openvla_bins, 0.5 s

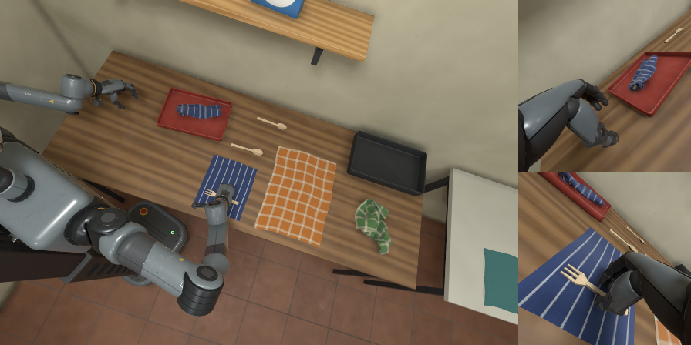R -159 107 1147, -11 32 94, 31 -89 34, 25, tips 17 26 124, 25 67 124, 6 67 125, -13 40 65. L -564 -310 1108, 9 35 93, -57 79 -25, 55, tips 17 -11 124, 27 -83 125, 6 -83 125, -13 -40 67. Base. Camera 1146, 11 -33 -94

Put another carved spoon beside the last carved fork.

130 124 118 128 128 128 67 128 128 128 128 128 128 128 128 128 128 128 128 128 128 128 128 128 128 148 128 128 128 128 128 128 128 128 128 128 128 128 128 128 128
